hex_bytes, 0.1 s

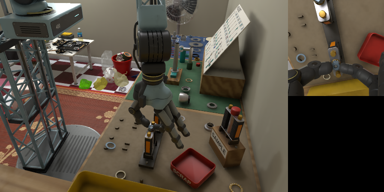R 26 473 548, 0 100 0, 86 0 -51, 13, tips 0 -19 157, 30 110 169, 0 17 159, -30 113 167. Base. Camera 1359, 0 54 84, 100 0 0

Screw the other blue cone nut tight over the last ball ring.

7FC8038017FF804A30FFF8008008008008008008008008008007E980D800800800
